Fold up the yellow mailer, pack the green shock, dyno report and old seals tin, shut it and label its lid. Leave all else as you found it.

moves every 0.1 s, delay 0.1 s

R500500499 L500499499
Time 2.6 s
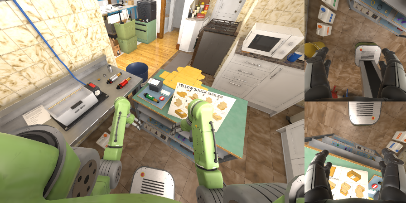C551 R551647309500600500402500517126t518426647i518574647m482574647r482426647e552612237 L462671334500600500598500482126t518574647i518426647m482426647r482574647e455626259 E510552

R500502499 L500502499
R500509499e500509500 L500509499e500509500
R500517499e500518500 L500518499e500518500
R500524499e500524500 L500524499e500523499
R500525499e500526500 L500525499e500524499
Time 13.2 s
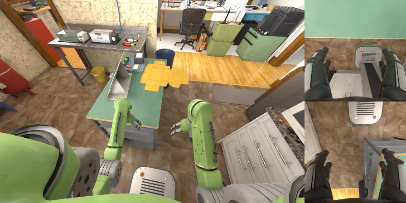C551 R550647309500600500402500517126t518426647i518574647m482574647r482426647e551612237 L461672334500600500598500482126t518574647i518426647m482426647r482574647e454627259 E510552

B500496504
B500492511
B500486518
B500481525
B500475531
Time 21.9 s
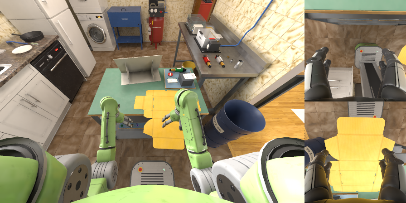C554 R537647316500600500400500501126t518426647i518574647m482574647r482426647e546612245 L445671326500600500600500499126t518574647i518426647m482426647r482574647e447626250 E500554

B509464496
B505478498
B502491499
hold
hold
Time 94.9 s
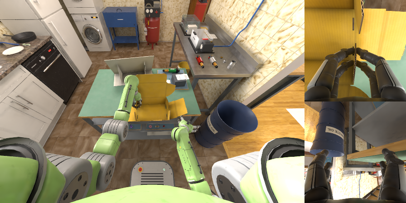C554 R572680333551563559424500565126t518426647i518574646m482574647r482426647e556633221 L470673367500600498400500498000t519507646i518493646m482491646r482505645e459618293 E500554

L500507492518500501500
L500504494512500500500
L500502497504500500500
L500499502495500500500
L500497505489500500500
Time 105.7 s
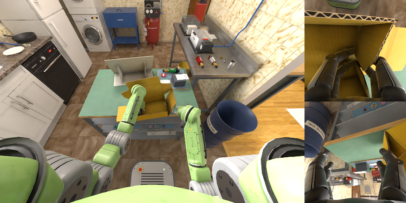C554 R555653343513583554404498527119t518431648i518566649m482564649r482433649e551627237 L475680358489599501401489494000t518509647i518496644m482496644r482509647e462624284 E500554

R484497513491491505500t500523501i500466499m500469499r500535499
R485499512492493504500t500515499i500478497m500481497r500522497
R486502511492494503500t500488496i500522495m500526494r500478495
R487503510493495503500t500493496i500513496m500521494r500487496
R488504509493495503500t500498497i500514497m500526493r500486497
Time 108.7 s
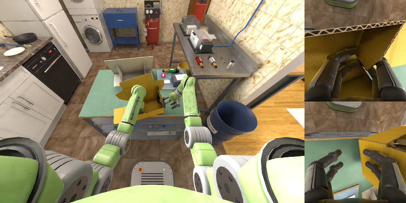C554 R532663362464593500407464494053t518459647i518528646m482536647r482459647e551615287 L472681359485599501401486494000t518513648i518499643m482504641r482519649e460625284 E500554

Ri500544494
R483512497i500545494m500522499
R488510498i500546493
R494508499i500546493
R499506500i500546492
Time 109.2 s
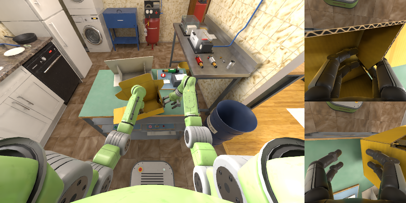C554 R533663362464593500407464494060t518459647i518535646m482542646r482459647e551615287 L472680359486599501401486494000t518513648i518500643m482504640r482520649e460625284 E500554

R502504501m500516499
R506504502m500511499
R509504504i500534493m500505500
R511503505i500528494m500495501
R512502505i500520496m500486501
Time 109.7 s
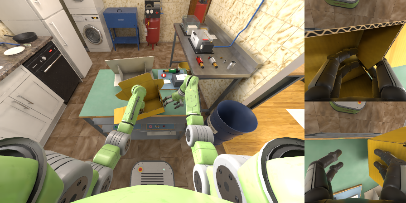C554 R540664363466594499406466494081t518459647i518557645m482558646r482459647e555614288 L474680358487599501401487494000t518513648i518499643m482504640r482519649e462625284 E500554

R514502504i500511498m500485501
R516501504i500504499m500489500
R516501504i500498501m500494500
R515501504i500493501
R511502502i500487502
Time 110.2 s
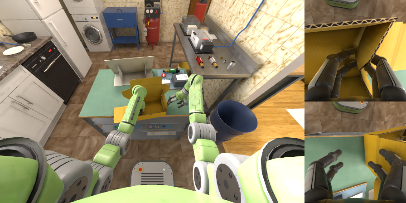C554 R547664364467594499406467495090t518460647i518566644m482542647r482459647e557613289 L474681358487599501401487494000t518511648i518497644m482501642r482516648e462625284 E500554

Ri500485502
R501501500i500485501
Ri500487501
Ri500490500
Ri500493500
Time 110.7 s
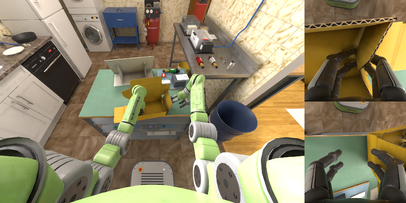C554 R550664365467595499406467495069t518459647i518545647m482541647r482459647e558612290 L474681358487599501401487494000t518511648i518497644m482501642r482516648e462625284 E500554

Ri500495500
R500495505500498500500 L503513497
R499487514500494500500 L503515497
R499482520500492500500i500500499
R498481521500492500500i500501499
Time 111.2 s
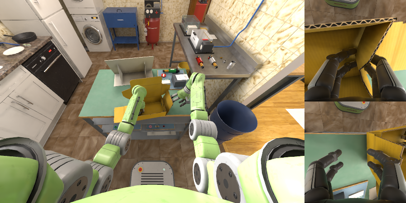C554 R550661367468595497406467491062t518459647i518537647m482541647r482459647e559610294 L474681358487599501401487494000t518511648i518497644m482501642r482516648e462625284 E500554

R492484515500494500500i500503500
R483486506500497500500
R476491498
R473493496
R472496495i500501500
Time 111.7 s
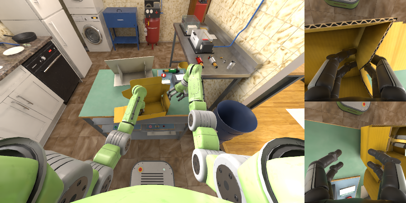C554 R543653373468595494407467483064t518459647i518539647m482540647r482459647e556604300 L474681358487599501401487494000t518511648i518497644m482501642r482516648e462625284 E500554

R473500495m500501500
R474506496e489503495 Le498505497
R475511496
R482511497i500502500
R491507499m500503500
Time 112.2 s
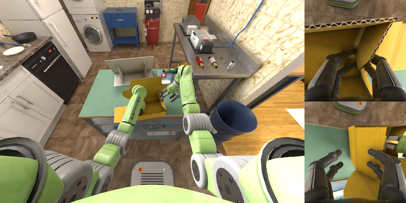C554 R529654370468595495407468483063t518459647i518539646m482539646r482459647e551606298 L474682358487599501401487494000t518511648i518497644m482501642r482516648e462625284 E500554

Ri500503500 L503515497
R500501501
Ri500504500m500503500
R497507499
R493516496m500503501
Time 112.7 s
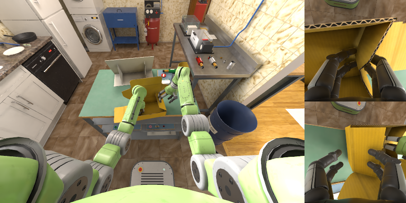C554 R527656370468595495407467483064t518459647i518539646m482540646r482459647e550607297 L474682358487599501401487494000t518511648i518497644m482500642r482516648e462625284 E500554

R491524495500501500500
R493527497i500502501
R496521499i500499500
Ri500498500
R500503501m500499500
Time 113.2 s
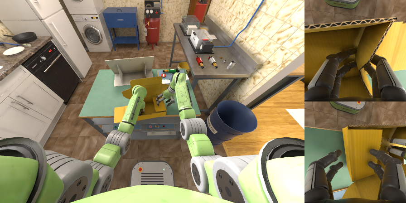C554 R524665368467594495407467484067t518459647i518543647m482542647r482459647e549612295 L474682358487599501401487494000t518511648i518497644m482500642r482516648e462625284 E500554

hold
Ri500499500m500500499
R500502501500500499500t500501500i500498500m500499500r500502500
R499504501500500498500t500506499i500492499m500492499r500508499
R499504501500500498500t500514498i500480497m500481497r500519497
R499504501500500498500t500523495i500467492m500467492r500532491
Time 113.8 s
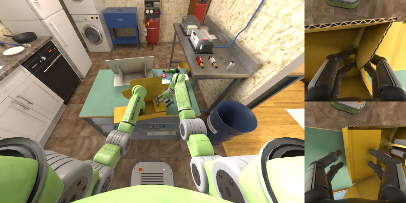C554 R523666368469595495407468484063t518461646i518540646m482541647r482461647e548613295 L474682358487599501401487494000t518511648i518497644m482500642r482516648e462625284 E500554

R499504501500500497500i500474494m500474494r500525493
R498504501t500495502i500507503m500506503r500493503
R496504500500500498500t500489504i500519506m500518506r500487504
R496505500500500498500t500491504i500517506m500516506r500490504
R498507500501500496500t500498501i500505501m500510502r500496501
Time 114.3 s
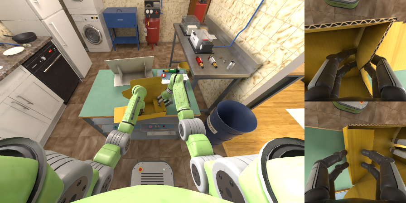C554 R523668368472596495405472484040t518471646i518527646m482527646r482472646e547613295 L474682358487599501401487494000t518511648i518497644m482500642r482516648e462625284 E500554

R500508501501500495500t500502499i500498499r500501499
R500511501501500493500t500504499i500496499m500497499r500503499
R501513501501500492500t500508498i500488498m500486497r500511498
R501514501501500491500i500489498m500486497r500510498
R502514501502500492500t500506499i500490498r500508498
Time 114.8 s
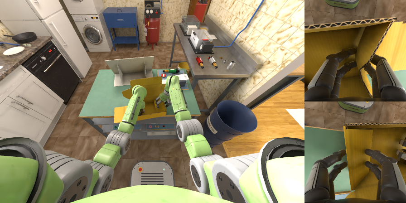C554 R523672368482598497403482483041t518472646i518530647m482531647r482472646e545614294 L474682358487599501401487494000t518511648i518497644m482500642r482516648e462625284 E500554

R502513501502500493500
R502512501501500493500t500504499m500496499r500506499
R503508501501500494500t500507498i500493499m500493499r500509498
R504504501501500495500t500508498i500492498m500492499r500509498
R505501501500500496500t500508499i500490498m500491499r500510498
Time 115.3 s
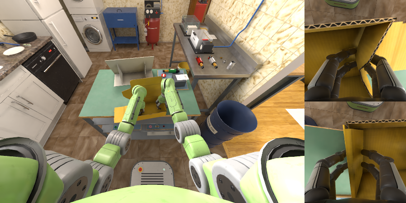C554 R524677368495600500402495483025t518479645i518521645m482521645r482480645e542615293 L474682358487599501401487494000t518511648i518497644m482500642r482516648e462625284 E500554

R506499502500500497500t500507499i500489498m500490498r500510498
R505499502500500498500t500507498i500487496m500487496r500510497
Rt500507497i500485495m500486495r500510496
Rt500507497i500484494m500485495r500511496
Rt500508497i500483494m500484495r500513495
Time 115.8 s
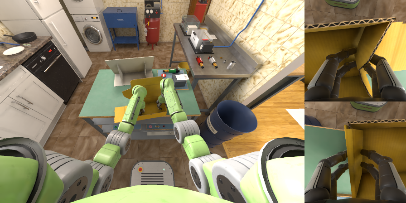C554 R526677368499600500401499483020t518483645i518520645m482520645r482484645e542615293 L475682358488599501401488494000t518510647i518496644m482500642r482515648e463625284 E500554

Rt500509496i500482493m500483494r500514494
Rt500510495i500481492m500482493r500515493
Ri500480492m500481493r500516493
Rt500511495i500479491m500480492r500517492
Rt500512495i500478491m500479492r500518492
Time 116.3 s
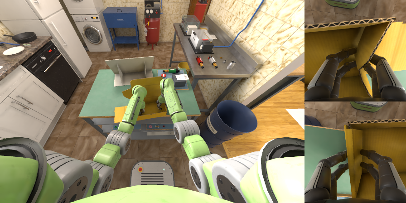C554 R526677368499600500401499483019t518484644i518519645m482519645r482484644e542615293 L475682358488599501401488494000t518510647i518496644m482500642r482515648e463625284 E500554

Rt500513495i500477490m500478491r500520491
Rt500514494i500477490m500478491r500521490
Rr500521490
Rt500516493i500482492m500483493r500523489
Ri500481492m500482493r500524489
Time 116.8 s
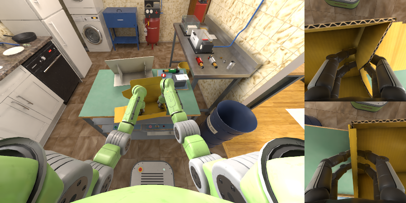C554 R526677368500600500401500483004t518488643i518509642m482509642r482489643e542615293 L474682358487599501401487494000t518510647i518496644m482500642r482515648e462625284 E500554

R499501501i500481491
R499507501t500512495i500485493m500486494r500519491
R500512500500500500500t500509496i500489495m500491496r500515493
R500517500t500507497i500492497m500493497r500512494
R500520500t500506498m500491496r500510496
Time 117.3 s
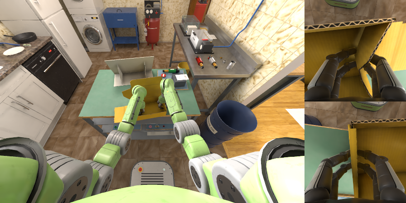C554 R526678369500600501401500483004t519489644i518509643m482510643r482490644e542616294 L474682359487599501401488494000t518510647i518496644m482500642r482515648e462625285 E500554

Rt500504499i500493498m500492497r500508498
Rm500493498r500507498
Ri500495498m500494498
R500508499t500504498m500495498
Rt500502499i500497499m500497499r500504499 L501514496t500491497i500508497m500505499r500485495
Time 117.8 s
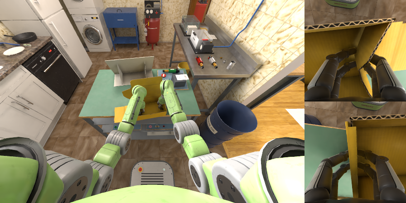C554 R526681369500600501401500483005t519489644i518509643m482510643r482489644e542617294 L475682359488599501401488494000t518510647i518496644m482500642r482515648e462625285 E500554

R500507500t500501500i500499500m500499500r500501500 L500511496t500498500i500501500m500501500r500497500
R501506500499499500500t500499500i500501500m500501500r500499500 L499508497t500501500i500499500m500499500r500501500
R501503501t500499500i500501500m500501500r500499500 L498505497t500502500i500499500r500502500
R501501501t500498500i500502500m500502500r500498500 L497500497t500503500i500499500m500498500r500502500
R502500501t500497500i500502500m500503500r500497500 L496495497499499498500t500504500i500498499r500503500
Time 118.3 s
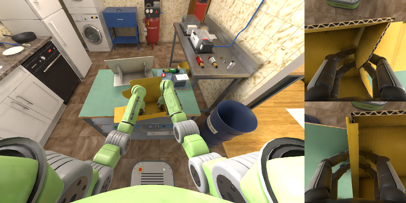C554 R526682368500600500402500482008t519487644i518512643m482512643r482488644e542617293 L474681357489599500401489494002t518511647i518494645m482497643r482516648e462625283 E500554

R502500501t500491501i500510502m500510502r500491501 L495488498500498498500t500508499i500491500m500490501r500507499
Rt500485502i500520503m500520503r500485502 L494482499500497498500t500511499i500485501m500483503r500510499
R501495500500499500500t500481502i500529503m500529503r500480502 L494479499500497497500t500513499i500481502m500478503r500513499
R500484499t500480501i500535501m500535501r500479502 L494478499500497497500t500515499i500480501m500477502r500515499
R498472500t500481500i500528499m500527499r500479501 L493479499500497497500t500516500i500480501m500478501r500516500
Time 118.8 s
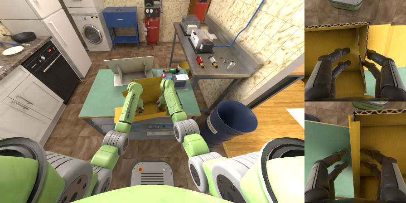C554 R527681369500600500402500482051t519468646i518535647m482535646r482470646e542616293 L472674357493600499401493490033t518527647i518477646m482478646r482528647e460623282 E500554

R497465499t500486500i500512500m500512500r500484500 L493479500500497497500t500517500i500480500m500480501r500517500
R496464498t500492500i500501500m500501500 L493479499500497498500t500517500i500481500m500481500r500518500
R493463497i500497501m500497501 L493479499500496498500t500517500i500481500m500481500r500518500
R488468497 L493480499501496498500t500517500i500481500m500481500r500518500
R483478497t500499500r500499500 L493481497502496498500t500517500i500482500m500481500r500518500
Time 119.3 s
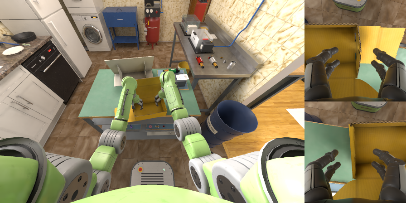C554 R525664369500600500402500482084t519451647i518551646m482551646r482451647e541610293 L468664357497600500401497485085t518551647i518450647m482450647r482552647e458618282 E500554

R480489497i500499500 L491485491504494500500t500518499i500482499m500482499r500516499
R478496497 L489491483507490503500t500510500e497510475
R477499497e490495503 L488496475510488506500t500505501m500494500e497517465
R477499497e494494502 L487498472511487507500t500501500e497519461
R480501498 L487498473512487507500
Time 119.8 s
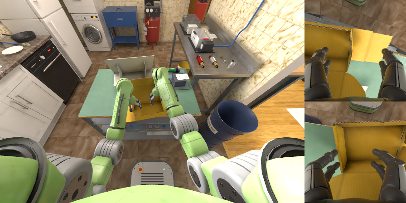C554 R513657368500600500402500482084t519450647i518550647m482550647r482451647e537606294 L462656349493599512405497468126t518574647i518426646m482425646r482574646e456619272 E500554

R485509498 L487500473512487507500
R491515499 L487499474511487507500
R496522499 L487499474511487507500
R500525499 L487498473512487507500
R501526499 L487498473512487507500
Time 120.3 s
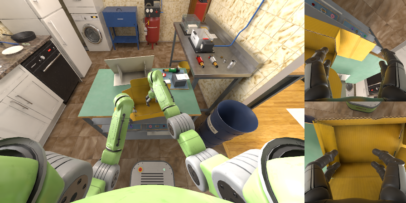C554 R507664368500600499402500482084t519450647i518550647m482550647r482451647e533607295 L455655337476592530416496446126t518574646i518426646m482426647r482574646e453626251 E500554

R501525499 L487499473512487507500
R501525499 L487500474512486508500
R501524499 L488506477511487508500
R500521499 L489518482508490508500
R500519500 L490529487506492508500
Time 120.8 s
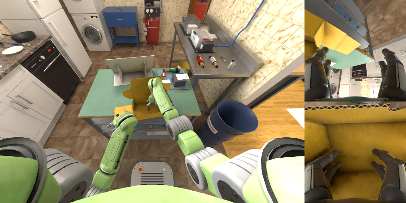C554 R508677368500600499402500482084t519450647i518550647m482550647r482451647e534612295 L447656324457580541432500427126t518574646i518426646m482426647r482574646e447628232 E500554

R501518500501500500500 L491535490506492508500
R501517498 L491536490506493509500
R502517497 L491537491506493509500
L491538493506493508500
L491538495506493508500
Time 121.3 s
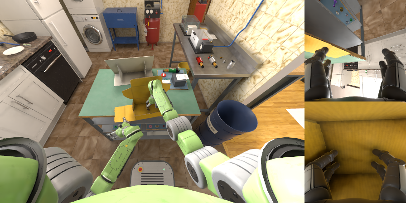C554 R507680370499600502402500482084t519450646i518550646m482550646r482449646e533614298 L441674320439567542443499418126t518574646i518426646m482426647r482574646e441631229 E500554

L491538495505493507500
L493538497504495506500
Ri500500502r500502502 L495537500502497504500
L496545502
Rm500500501 L496549505m500505501
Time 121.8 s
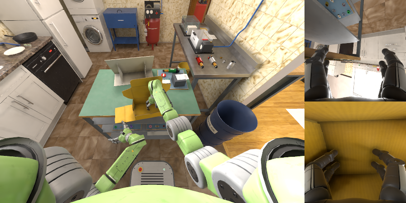C553 R507680371500600503402500482084t519450646i518550647m482550646r482449646e533614299 L437688320429554545452509413126t518574646i518426646m482421645r482574646e440635232 E500554

R499505507499500500500 L499503506498500500500t500499500i500501500m500508502r500499500 B500500500
Ri500500499r500503503 L500499507496500501500m500512504
R500506508m500501501 L500499509m500514505
Rr500500499 L500503500491501503500m500510504
Lm500510504
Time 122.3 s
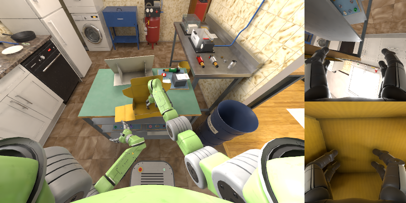C554 R507679370500600504402501482085t519450647i518551646m482551647r482450648e533614295 L438689319430551550453519414126t518573646i518427646m482424645r482573646e439635227 E500554

Rm500499499 L499505496m500510504
Lm500511505
Lm500513505
L500503497m500514506
L501498494m500515505
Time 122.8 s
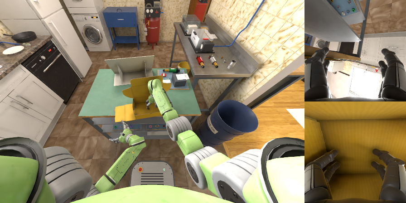C554 R507679371500600504402501482084t519450647i518550646m482550646r482450646e533614296 L437689320430552548453516413126t518573646i518427646m482423645r482573646e440635229 E500554

L502495489492501502500m500516505
L503496483487501503500m500515505
R501501498 L504499482485501503500m500499500
R501503498499500500500 L504505484486501503500m500492497
R502506497 L503512489489501502500m500491497
